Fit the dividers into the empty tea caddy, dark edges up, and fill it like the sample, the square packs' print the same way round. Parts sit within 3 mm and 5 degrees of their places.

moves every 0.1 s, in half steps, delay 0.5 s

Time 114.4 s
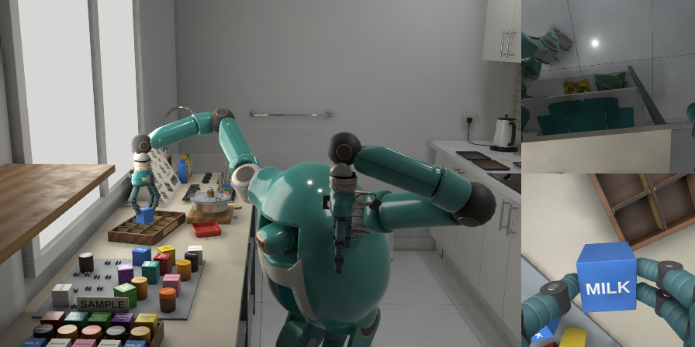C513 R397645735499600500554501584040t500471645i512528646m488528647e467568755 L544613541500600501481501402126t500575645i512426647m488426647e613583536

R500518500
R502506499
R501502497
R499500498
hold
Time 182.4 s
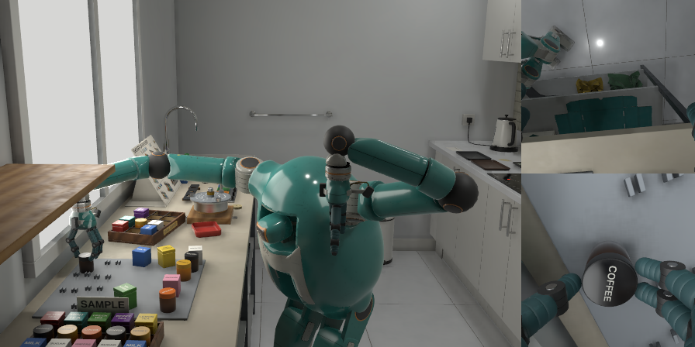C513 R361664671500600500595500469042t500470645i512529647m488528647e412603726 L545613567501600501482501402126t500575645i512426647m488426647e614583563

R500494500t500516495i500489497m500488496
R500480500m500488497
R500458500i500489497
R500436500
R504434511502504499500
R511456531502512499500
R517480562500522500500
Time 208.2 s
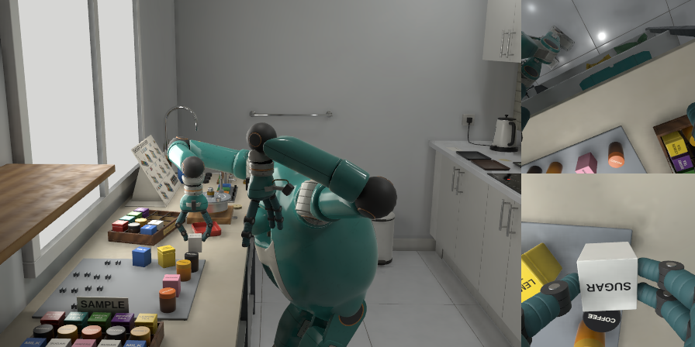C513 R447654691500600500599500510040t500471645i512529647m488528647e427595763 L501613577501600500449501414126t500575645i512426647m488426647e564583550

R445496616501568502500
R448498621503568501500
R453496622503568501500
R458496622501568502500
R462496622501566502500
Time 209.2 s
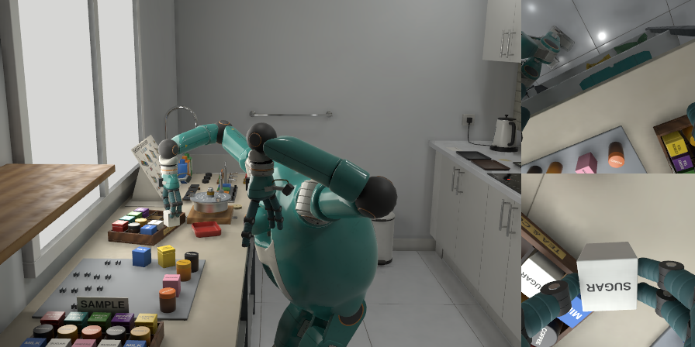C513 R418651746500600500551500414040t500471645i512529647m488528647e466585803 L501613577501600500449501414126t500575645i512426647m488426647e564583550

R494498561502534499500
R497500527503516501500
R498500508
hold
hold
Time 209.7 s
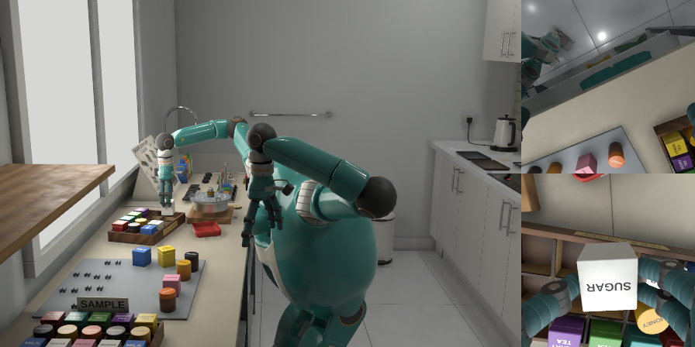C513 R411650779501600500492500400040t500471645i512529647m488528647e479582808 L501613577501600500449501414126t500575645i512426647m488426647e564583550

hold
hold
R499516498
R498534497
R498542497
R497540499
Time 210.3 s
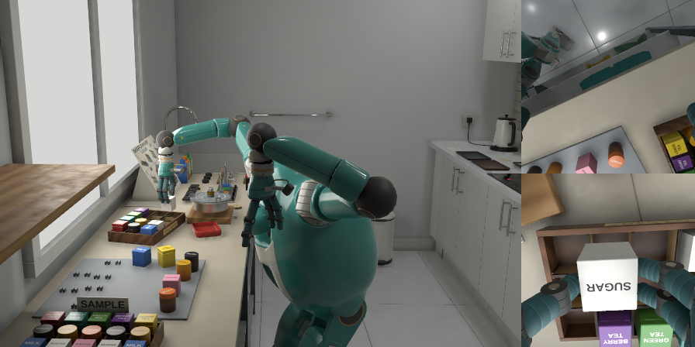C513 R410650788500600500476500403040t500471645i512529647m488528647e480581808 L501613577501600500449501414126t500575645i512426647m488426647e564583550

R497542499
R500542500
R500534500
R500526500
R500516500
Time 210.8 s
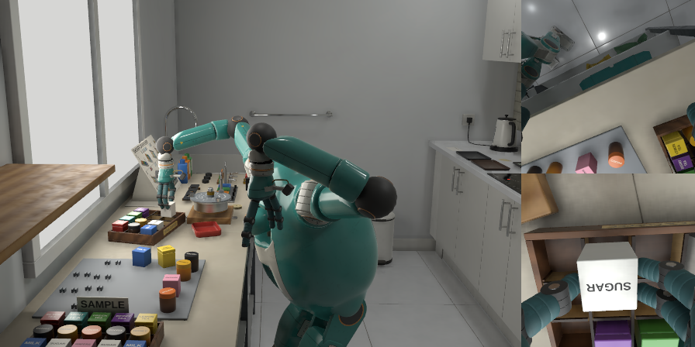C513 R409657787501600500476500403040t500471645i512529647m488528647e479582808 L501613577501600500449501414126t500575645i512426647m488426647e564583550

R500510500
R500506500
hold
hold
Rt500504499i500496499m500497499
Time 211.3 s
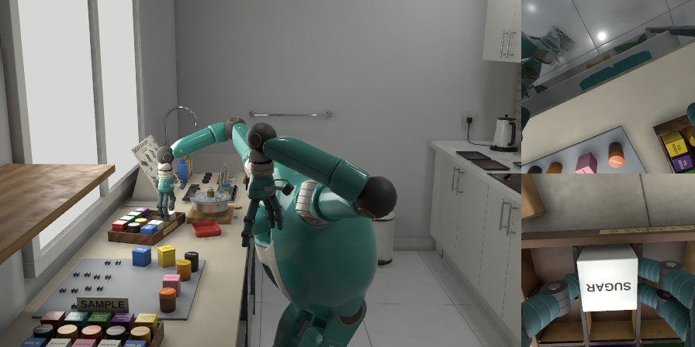C513 R409666787501600500476500403040t500471645i512529647m488528647e476583807 L501613577501600500449501414126t500575645i512426647m488426647e564583550

Rt500501500i500500501m500500501
Rt500499500i500502500m500502500
Rt500498500i500503500m500503500
R500500500t500497500i500504500m500504500
Rt500497500i500503500m500503500
hold
Rt500498500
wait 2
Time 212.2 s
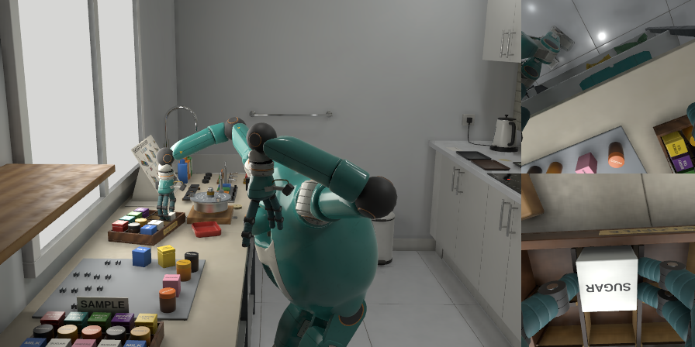C513 R409667787500600500476500403044t500469646i512530647m488530647e476583807 L501613577501600500449501414126t500575645i512426647m488426647e564583550

R500486500t500496500i500503500m500504500
R500468500
R502444499500498500500i500503500m500503500
R503430494500496500500
R506446474500484500500
R508474447500466500500
R511492412500446500500
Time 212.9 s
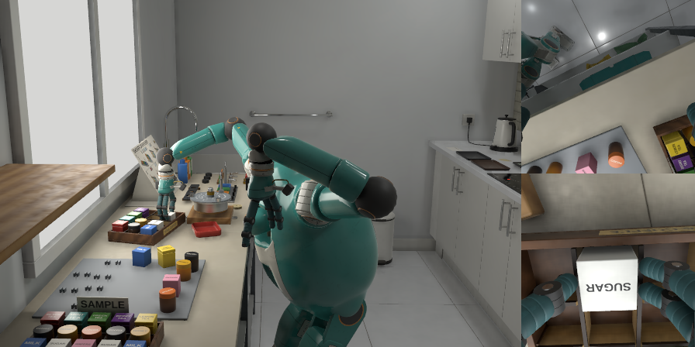C513 R409667787501600500476500403050t500466646i512533647m488533647e476583807 L501613577501600500449501414126t500575645i512426647m488426647e564583550

R516498389500432500500
R520500375499424498500
R520500375499422498500
R520502375500420500500
R519502373498420501500e425522467
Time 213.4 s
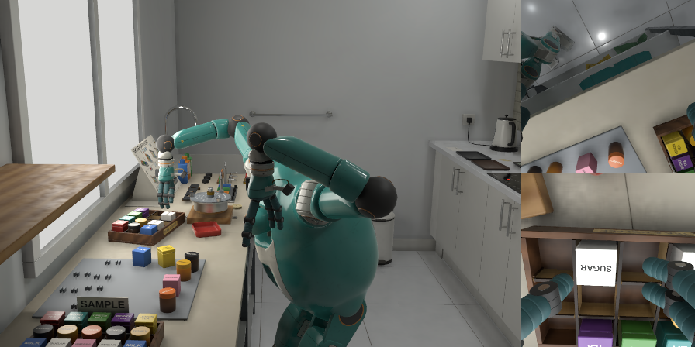C513 R410654783500600500485501401056t500462646i512536647m488536647e479581808 L501613577501600500449501414126t500575645i512426647m488426647e564583550

R521500372497422499500e418516455
R521500372499422498500
R519502373499422498500
R518502372499422498500
R520500375497424499500
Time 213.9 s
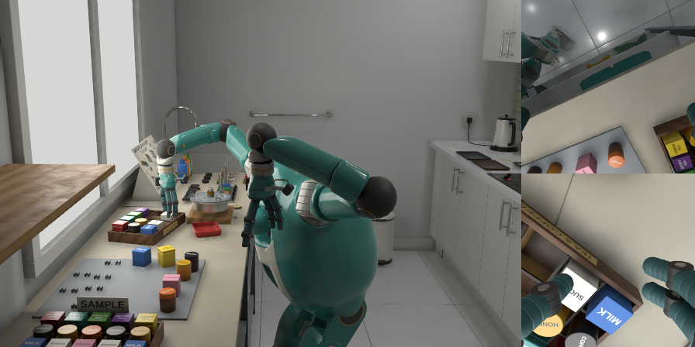C513 R416653750500600501555501416056t500462646i512536647m488536647e466586804 L501613577501600500449501414126t500575645i512426647m488426647e564583550

R522500374497422499500
R521500372497422499500e430518388
R521500372497422499500e441514382
R522500374500422500500e452512378
R521500372498422501500e463512373
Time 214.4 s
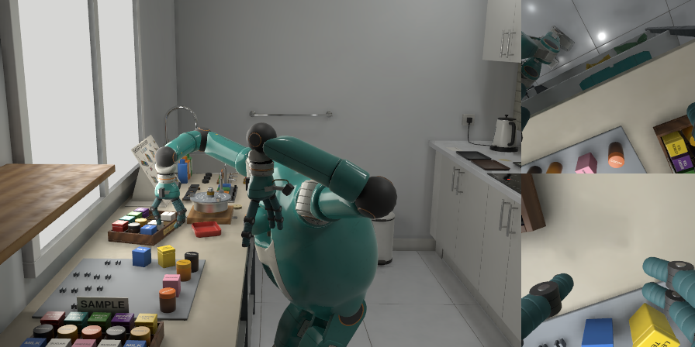C513 R421653715500600501597500474057t500462646i512536647m488536647e442591787 L501613577501600500449501414126t500575645i512426647m488426647e564583550

R521500372497422499500e475510373
R522500374499420498500
R522500374497420499500
R522500374497422499500
R520504380497426499500
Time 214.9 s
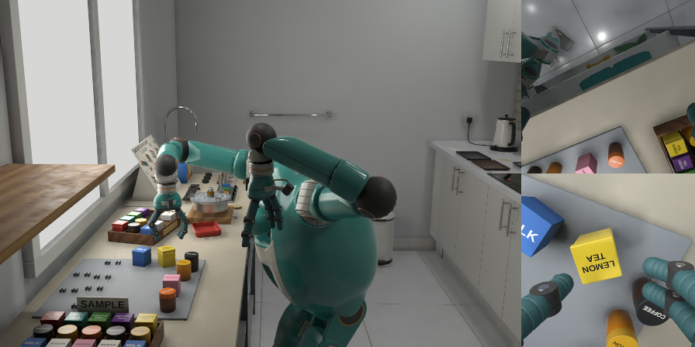C513 R427653682500600501589500546057t500462646i512536647m488536647e425596756 L501613577501600500449501414126t500575645i512426647m488426647e564583550

R520506391497432499500
R513512423497452499500
R508514458498472501500
R502510483498488501500
hold
